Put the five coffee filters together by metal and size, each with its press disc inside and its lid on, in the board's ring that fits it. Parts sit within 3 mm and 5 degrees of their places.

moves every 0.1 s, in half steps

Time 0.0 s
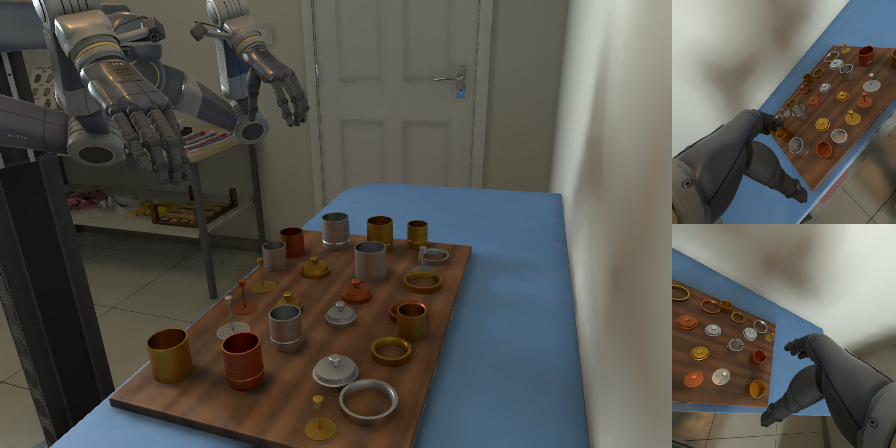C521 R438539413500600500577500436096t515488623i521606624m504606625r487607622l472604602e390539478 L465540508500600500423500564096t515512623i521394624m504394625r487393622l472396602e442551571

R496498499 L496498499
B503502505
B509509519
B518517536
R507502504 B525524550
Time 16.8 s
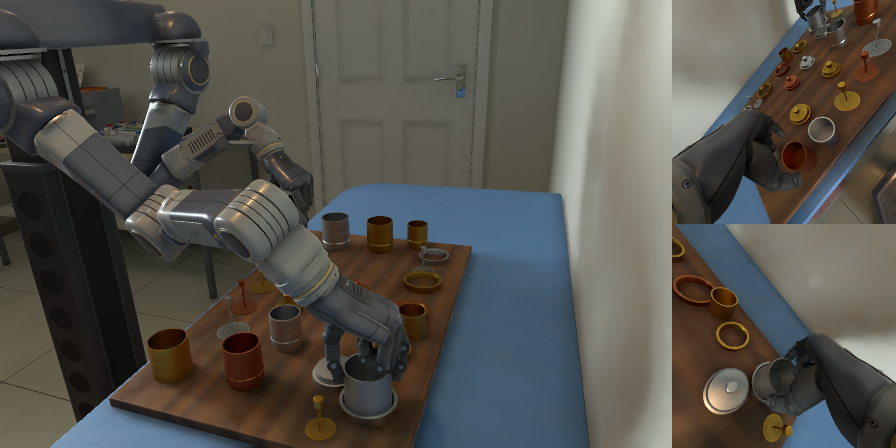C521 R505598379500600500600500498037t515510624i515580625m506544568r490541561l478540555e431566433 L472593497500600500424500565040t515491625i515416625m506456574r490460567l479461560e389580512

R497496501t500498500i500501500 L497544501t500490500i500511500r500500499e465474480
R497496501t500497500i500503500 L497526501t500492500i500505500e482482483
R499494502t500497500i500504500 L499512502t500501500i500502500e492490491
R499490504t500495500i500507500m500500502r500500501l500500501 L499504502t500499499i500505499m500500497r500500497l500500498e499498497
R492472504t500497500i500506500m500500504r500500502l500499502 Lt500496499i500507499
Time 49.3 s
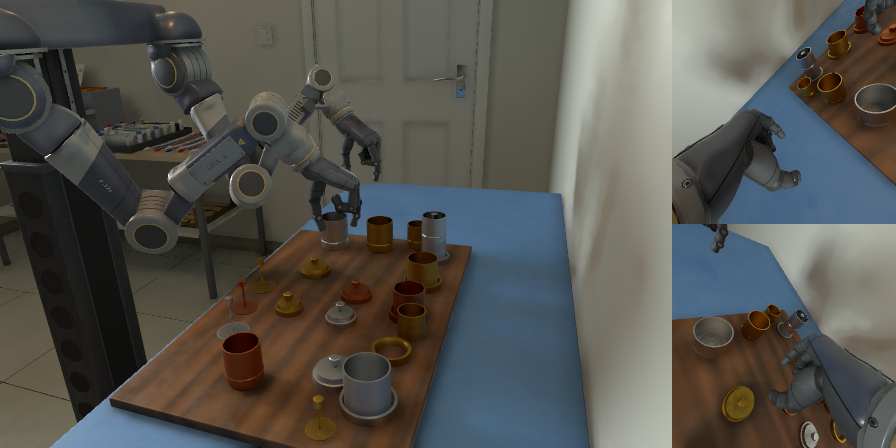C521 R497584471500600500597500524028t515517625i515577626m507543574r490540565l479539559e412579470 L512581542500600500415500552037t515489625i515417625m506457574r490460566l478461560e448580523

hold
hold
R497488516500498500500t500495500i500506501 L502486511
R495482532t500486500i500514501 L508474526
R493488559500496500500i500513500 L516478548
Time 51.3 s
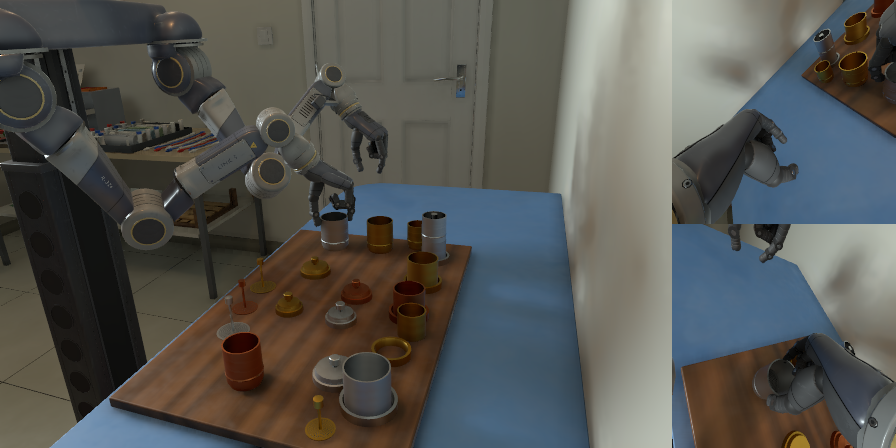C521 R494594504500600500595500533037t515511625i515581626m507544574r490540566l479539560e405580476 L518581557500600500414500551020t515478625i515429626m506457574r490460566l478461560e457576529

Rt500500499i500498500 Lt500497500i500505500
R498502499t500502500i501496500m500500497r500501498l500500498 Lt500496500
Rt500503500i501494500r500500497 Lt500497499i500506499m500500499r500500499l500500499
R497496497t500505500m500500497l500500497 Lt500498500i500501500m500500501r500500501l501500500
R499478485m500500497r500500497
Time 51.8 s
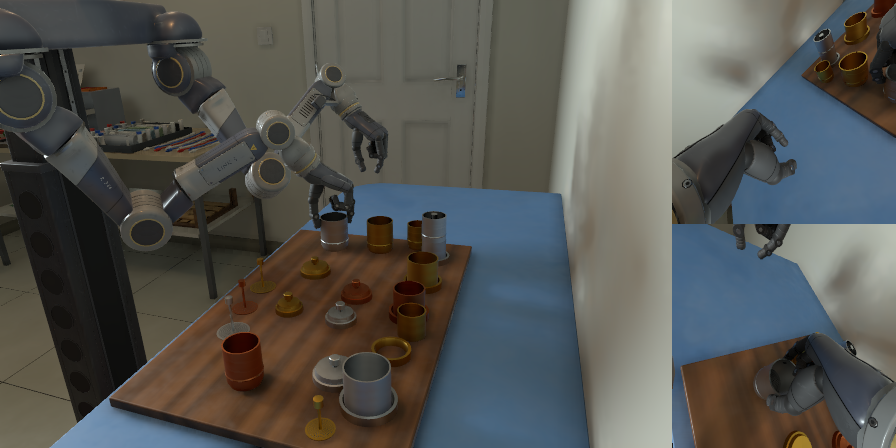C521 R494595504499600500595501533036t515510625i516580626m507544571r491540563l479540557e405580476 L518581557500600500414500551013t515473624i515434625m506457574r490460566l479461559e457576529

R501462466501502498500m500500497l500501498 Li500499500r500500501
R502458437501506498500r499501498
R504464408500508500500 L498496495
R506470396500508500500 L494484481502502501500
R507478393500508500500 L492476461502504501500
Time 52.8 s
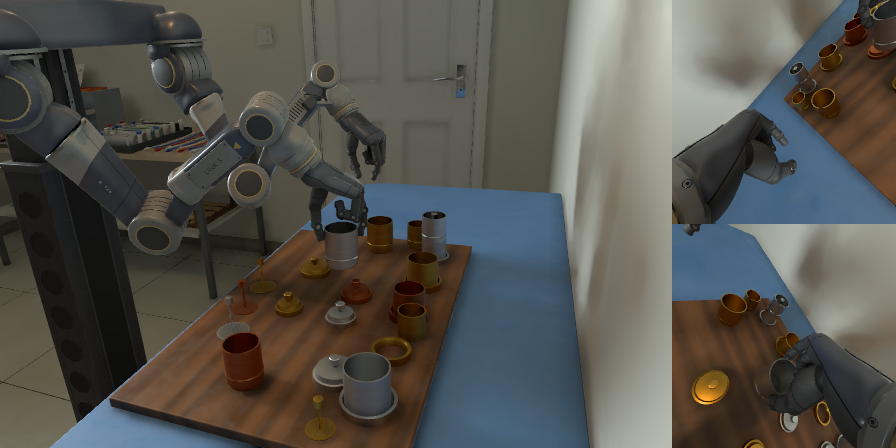C521 R498582455500600500598500519036t515511625i516580626m507544568r490541560l478541555e416578466 L514578532500600501418500557013t515473625i515433625m506457575r490460566l479461560e448579520

R506486394500508500500 L482510399498508499500
R506488394500508500500 L481510401498508499500
R506488394498508499500 L481508401500508500500e461506478
R506486394498508499500 L481510401500508500500e465504478
R507486393500510500500 L481510401498508499500
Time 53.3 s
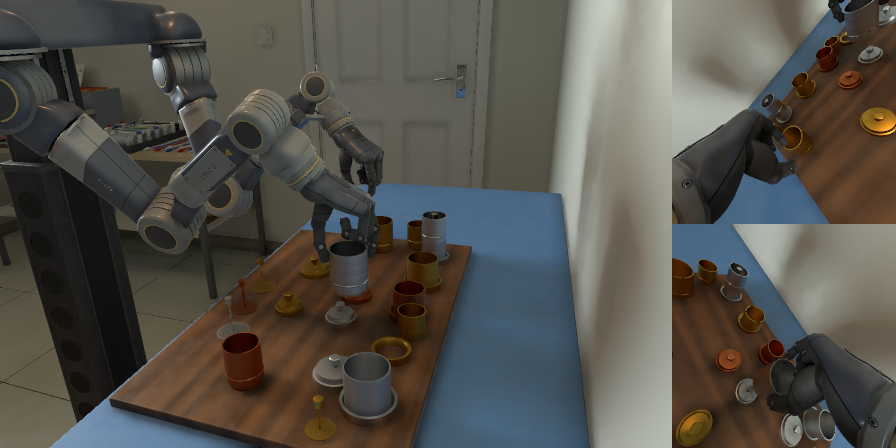C521 R501579426500600500599500512036t515511625i516580626m507544568r490541560l478541555e425573456 L509581504500600501422500563013t515473625i515433625m506457575r490460566l479461560e436582515

R507488393500510500500e538468456 L481510401498508499500
R506488394500508500500e534466455 L482510403500508500500
R506488396498508499500 L480510402500508500500
R506490394498510499500 L481510401500508500500
R506492394498510499500 L481510401498508499500
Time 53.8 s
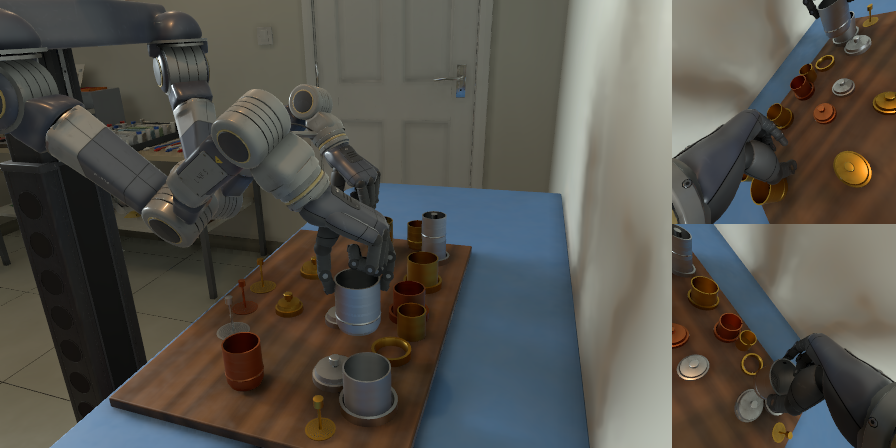C521 R503576393500600500600500502036t515511625i516580626m507544568r490541560l478541555e434564442 L504585474500600501428499569013t515473625i515433625m506457575r490460566l479461560e430582510

R506496401500508500500 L482510403498508499500
R505506424501506498500 L482510403500508500500
R502514452499504497500 L482510403500508500500e494482468
R500510481 L482514405498508499500e494482468
R499500497 L482516405498508499500e498480470
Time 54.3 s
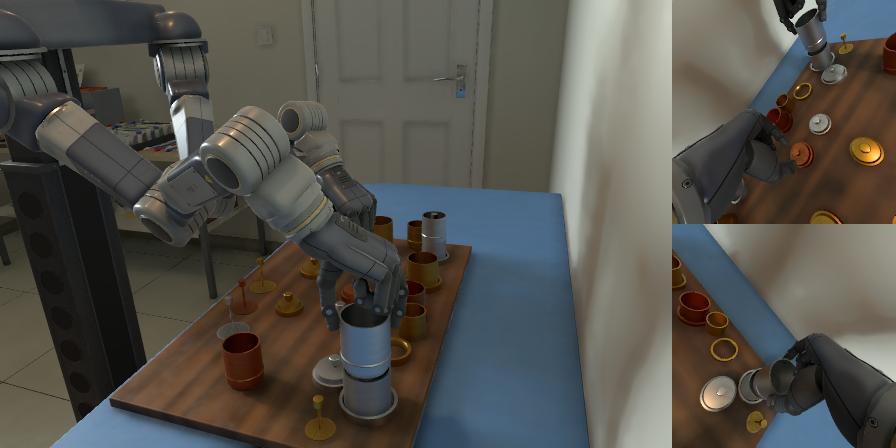C521 R504579378500600500600500498036t515511625i516580626m507544568r490541560l478541555e436559431 L499589446499600501434499575013t515473625i515433625m506457575r490460566l479461560e428578503

L483520406498508499500
Rt501505500i499496499l501500499 L484524410498506499500
L488530437499504497500
L491532465
L496520488498502499500
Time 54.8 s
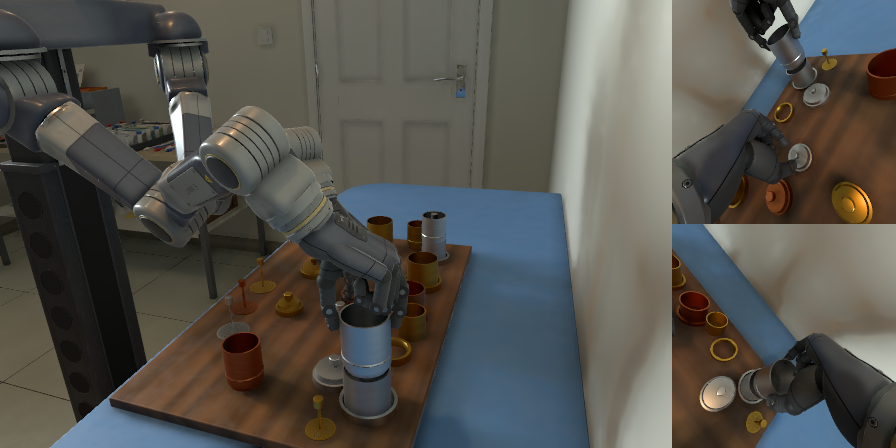C521 R504579378501600500600499498036t516511625i514580625m507544568r490541560l479541555e436559431 L496596428500600501437500578013t515473625i515433625m506457575r490460566l479461560e428574498

L498504499
hold
hold
hold
hold
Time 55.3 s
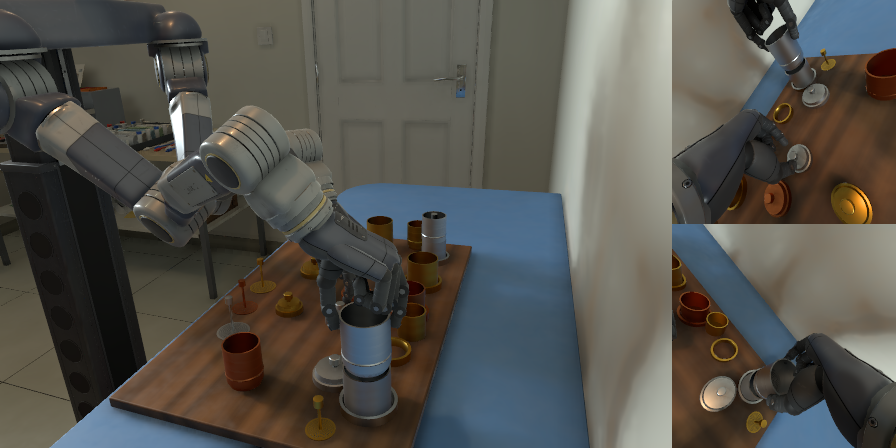C521 R504579378500600500600500498036t516511625i514580625m507544568r490541560l479541555e436559431 L496596428500600500437500578013t515473625i515433625m506457575r490460566l479461560e428574498

hold
L501498504
R500496506 L500498506
hold
Rt499504500i501495500 L499500504
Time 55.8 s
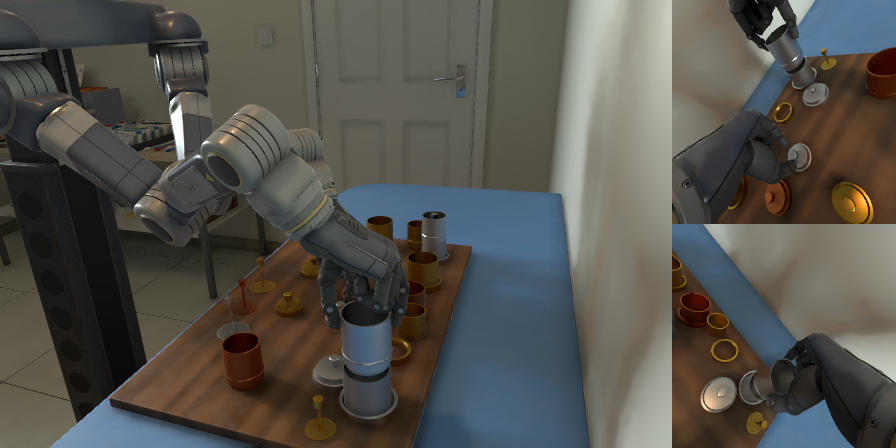C521 R504578379500600500600500498036t516511625i514580625m507544568r490541560l479541555e436559431 L496596429500600500437500578013t515473625i515433625m506457575r490460566l479461560e428574498

hold
hold
R498504506
R497508508
R498510506
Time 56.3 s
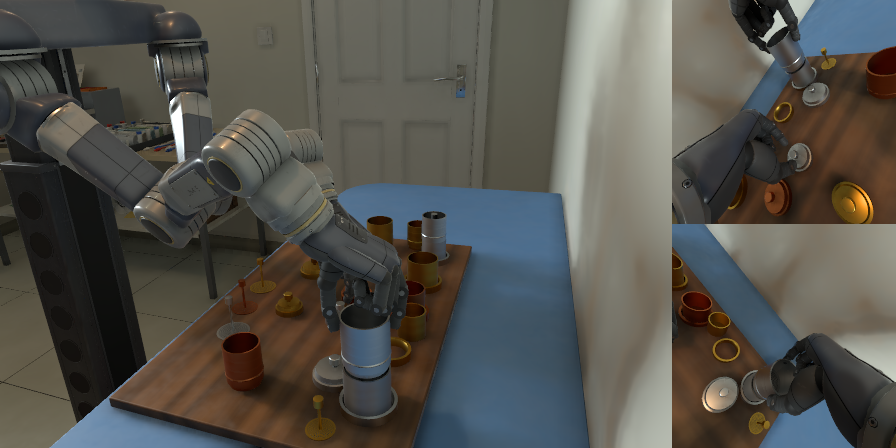C521 R504580379500600500600500498037t515510625i515580625m507544568r490541560l479541555e436560432 L496597429500600500437500578013t515473625i515433625m506457575r490460566l479461560e428574498

R499510504
R499512502
R499512502
hold
hold
hold
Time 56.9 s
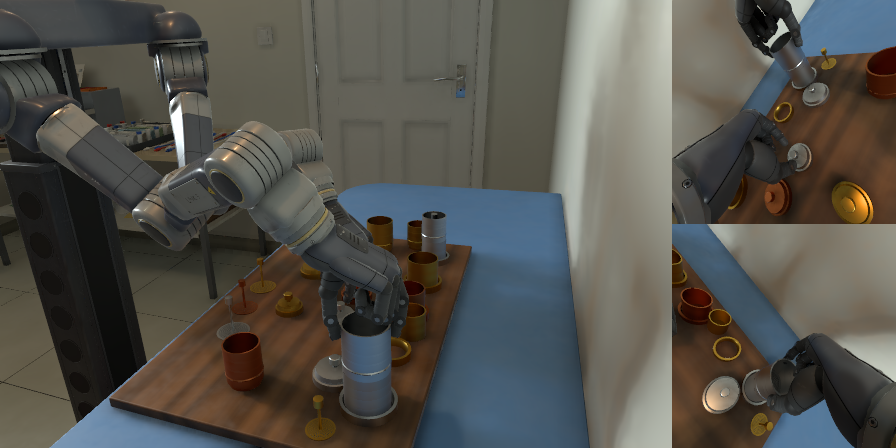C521 R504583379501600500600499498036t515510625i515580625m507544568r490541560l479541555e435561432 L496597429500600500437500578013t515473625i515433625m506457575r490460566l479461560e428574498

Rt500503500i500498500 L499514502t500494499i500508500
Rt500499500i500499500 L499528502i501509500
R499498502t500498500i500501500 L499526502t500495500i500505500
R499496502t500497500i500503500 L499516502t500497500i500503500
R499494502t500496500i500504500 Lt500501500
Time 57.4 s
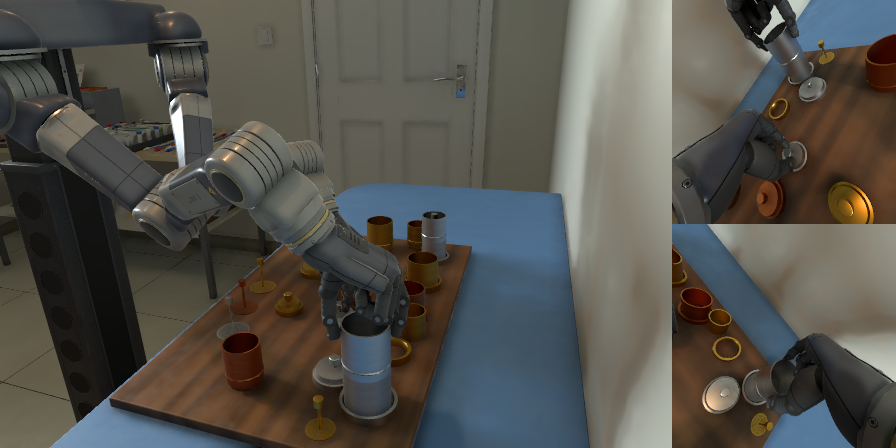C521 R505583379500600500600500498039t515508625i515581625m507544568r490541560l479541555e435561432 L496602428500600500437500578005t515468624i516440626m506457575r490460566l479461560e428576500

R499490504t500495500i500507500m500500502r500500502l500499501 Lt500497499i501505499m500500498r500500498l500500498
R499472508t500498500i500506500m500500504l500500502 Lm500500497r500500497
R506458519m500500504r500501503l500500503 L501496504t501495499i501505499m500500497r500500497l500500497
R521466545m500500503r500500502l500500502e516484522 L506478513m500500497r500500497
R534484573m500500502r500500502l500500502 L516456522500498500500t500495499m500500497l500499498
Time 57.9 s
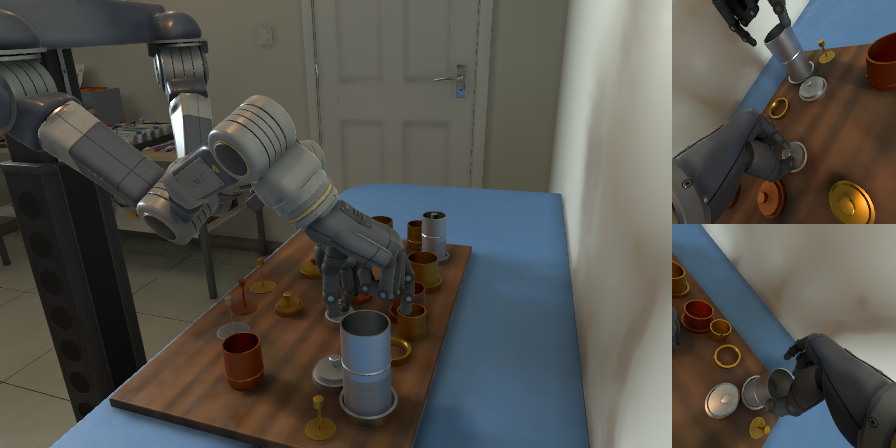C521 R507576384501600500600499498046t515505625i515589625m507543573r490541563l478540557e437559434 L497600429500600500437500578004t515468624i516442626m506457571r490460563l479461556e428575500

R539506585499500502500r500500502 L535446541500496500500m500500497r500499498
R539524585r500500502l501500501 L551446560500494500500l500499499
R538534581l501499501 L559450569500492500500
R537540578r500499501 L562454572500494500500e536482493
R536546575 L562460574500494500500
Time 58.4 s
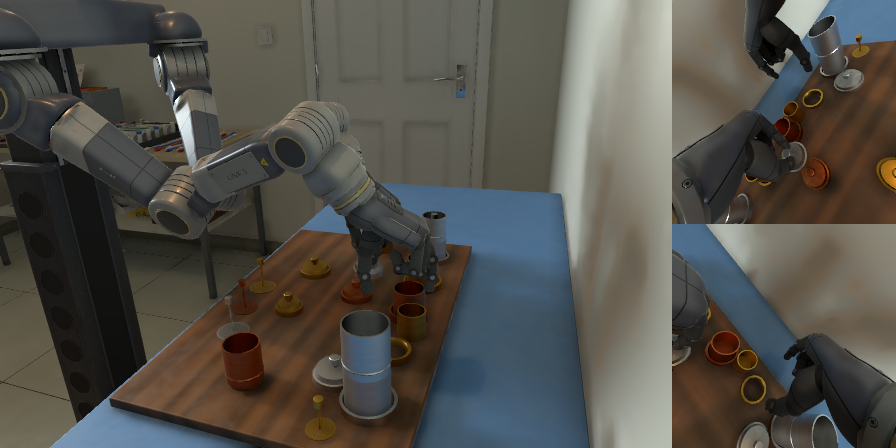C521 R518583406499600500600501498046t515505625i515589625m507543574r490541566l479539559e436562445 L511587445500600500433500574004t515468624i516442626m506456568r490459561l478459555e436572499

R533550570 L562462574500492500500
R521548549 L563464574500492500500
R510540527 L563464574500494500500
R501524509 L563466574500494500500
R499506504 L564468572500492500500
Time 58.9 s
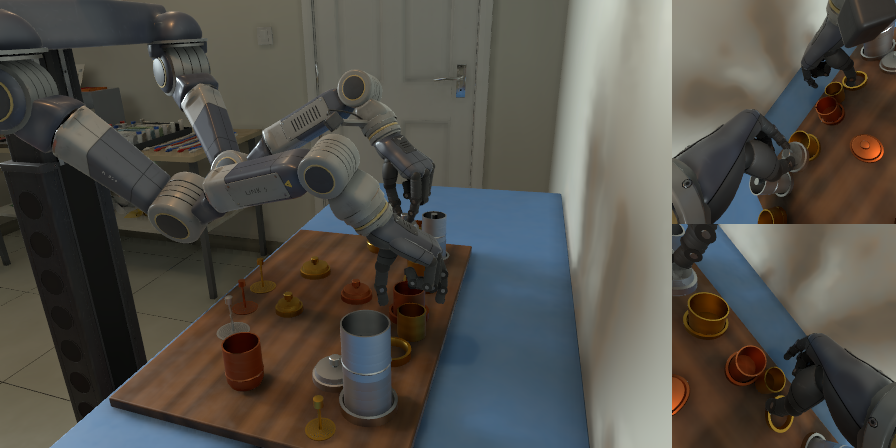C521 R523594417499600500600501498046t515505625i515589625m507543574r490540566l479539559e433566450 L529577465500600500428500570004t515468624i516442626m506456568r490459561l478459555e449566500

L563474574500492500500
L562480574500494500500e548468514
L546496556501496498500
L527512532501496498500t501495499r500499499
L510514514
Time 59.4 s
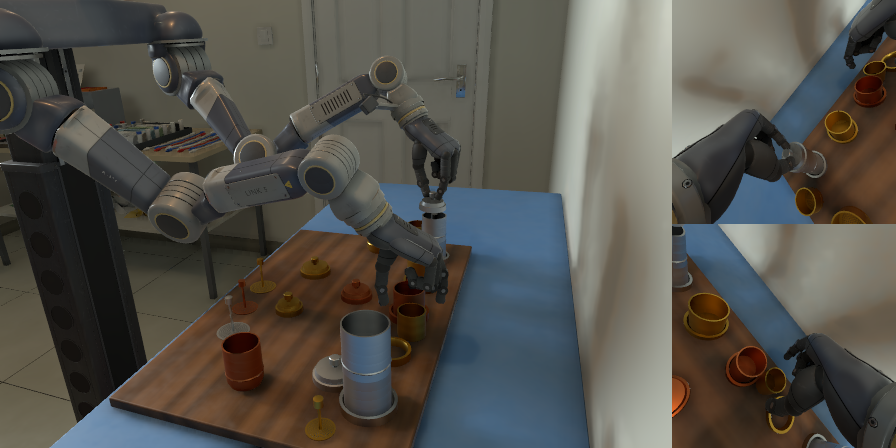C521 R523594417500600500600500498046t515505625i515589625m507543574r490540566l479539559e433566450 L543575481500600500425500566004t515468624i516442626m506456568r490459561l478459555e459561504

L502504505
hold
hold
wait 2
R498498499 L496498499
L495498496
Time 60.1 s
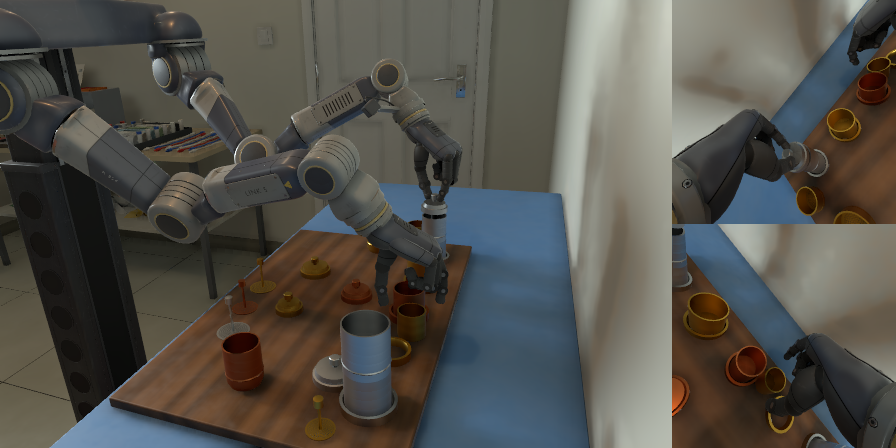C521 R523594417500600500600500498046t515505625i515589625m507543574r490540566l479539559e433566450 L544576481500600500424500566004t515468624i516442626m506456568r490458560l478459555e459561505

R496498499
hold
R498500499
hold
L498502499
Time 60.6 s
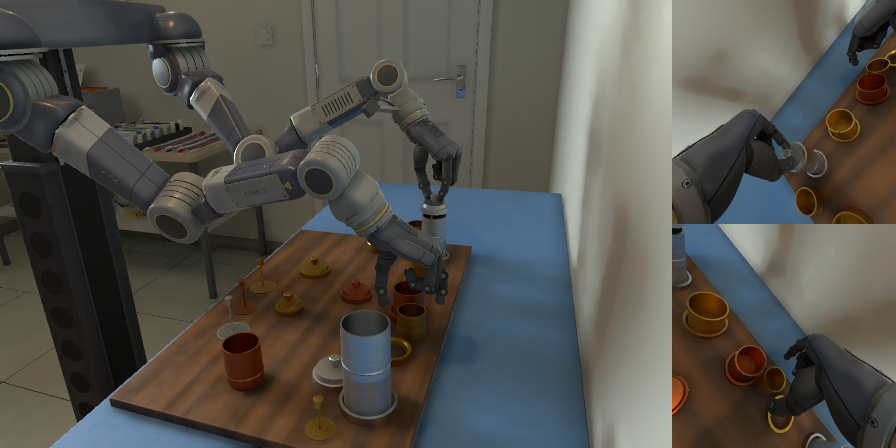C521 R523594417500600500600500498046t515505625i515589625m507543574r490540566l479539559e433566450 L544576481500600500424500566004t515468624i516442626m506456568r490458560l478459555e459561504

L501508498
L501512498t502496499i500505498
R497498501 L500512500
L497512501500500500500
L497512503
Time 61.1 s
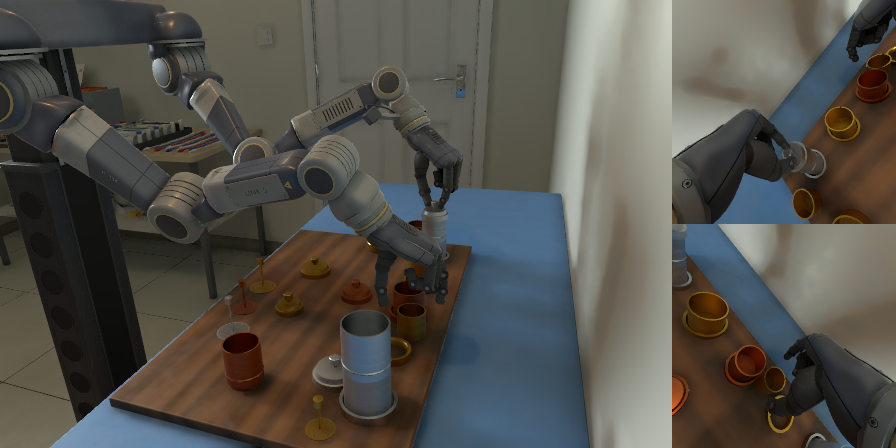C521 R523594417500600500600500498046t515505625i515589625m507543574r490540566l479539559e433566450 L544579481500600500425500566004t517468625i516442625m506456568r490458560l478459555e458562505

L497510503
hold
hold
R498522499t500503500i500496500 Lt499497499i500503499
R498542499t500510500i500488500e492508504 L497498501t500499500i500501500
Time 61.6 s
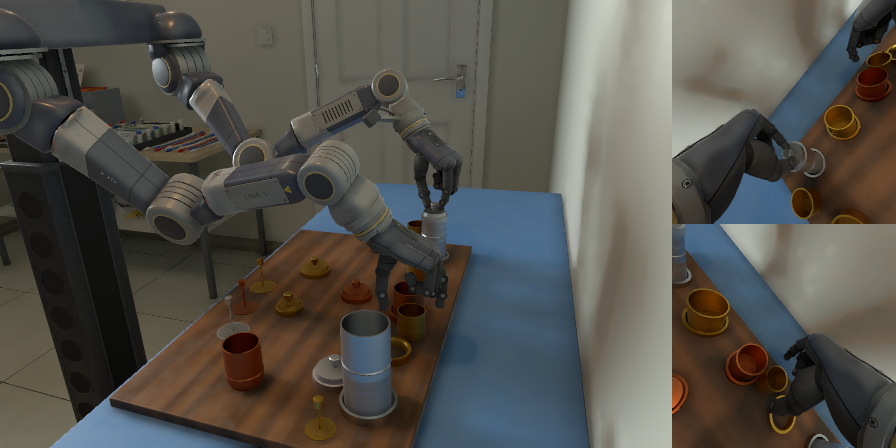C521 R523598416500600500600500498043t515507625i515586625m507543574r490540566l479539559e432567450 L544580481500600500424500566004t516468624i516442625m506456568r490458560l478459555e458563505

R496538501t500510500i500488500 Lt500501500i500499500
R497520501t500510500i500488500 Lt500502500i500498500
R497508501t500509500i500495500 L498496499t500503500i499497500
Rt500509500i500495500 L497492501t500504500i499496500
Rt500498500 L494478511500496500500t499511500i499487500m500500502r500500502l500500502
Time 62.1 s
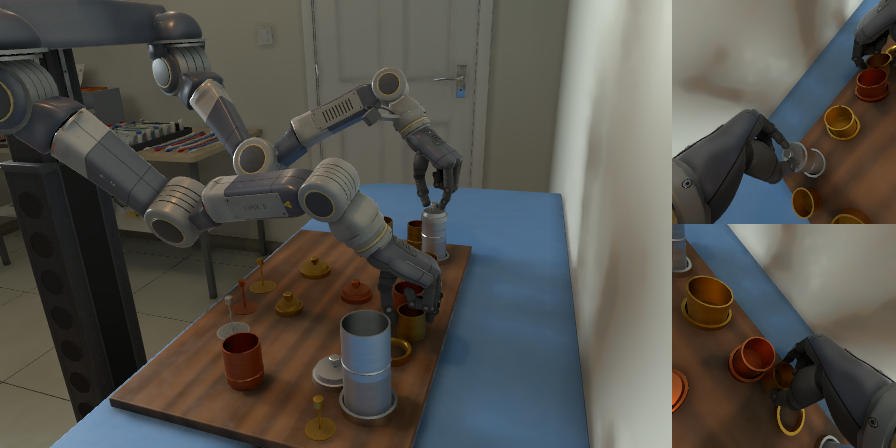C521 R523602417500600500600500498025t515519625i515574626m507543574r490540566l479539559e431568450 L544579481500600500425500566009t516472625i515439625m506456568r490458560l478459555e458563505

R498494499t501499499i501494499m500500498r500500498l500500498 L489470526500492500500t499518500i499479500l501501503
R498474499m500500497r500500497 L480486552500486500500i500482500m500499503r500500502
R496450499t500507499i500493499m500500497r500500497l500500497 L474514571500480500500m500500502r500500502l500501503
R487432487m500500497r500500497 L476546566500480500500t500502500m500500503r500500502l500500502
R476432471m500500497r500501498l501501498 L481566549500486500500i500499500m500500503r500500502l500500501
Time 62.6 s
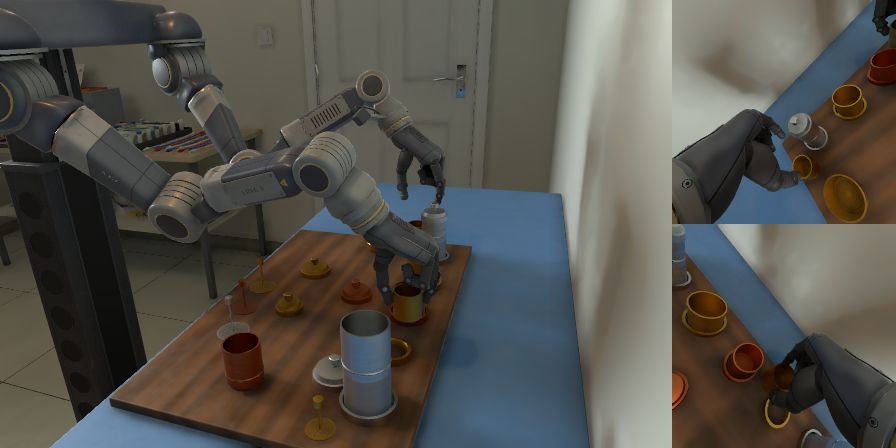C521 R521591414500600500600500498025t515518624i515571625m507544570r490540562l478539556e433566450 L539583496500600500415500553037t515489625i515418626m506456573r490459564l478461559e453569508

R464472452t500505499r500501498 L489562526m500500502
R457518441 L495548509500498500500r500501501
R467544455r500501499l500500499 L497526501
R482544479 L498508499r500501501
R493526496
